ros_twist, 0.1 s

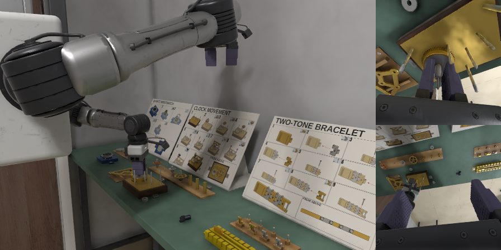R 607 22 452, 0 0 -100, 0 -100 0, 94. L 393 234 65, 0 0 -100, -64 -77 0, 16. Base. Camera -39 -776 424, 53 83 -17, 84 -54 -2

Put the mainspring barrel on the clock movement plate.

right_twist: {linear: {x: 0.000, y: 0.000, z: 0.000}, angular: {x: 0.00, y: 0.00, z: 0.00}}
right_gripper: {position: 0.094}
left_twist: {linear: {x: 0.000, y: 0.000, z: 0.032}, angular: {x: 0.00, y: 0.00, z: 0.00}}
left_gripper: {position: 0.024}
cmd_vel: {linear: {x: 0.000, y: 0.000}, angular: {z: 0.00}}
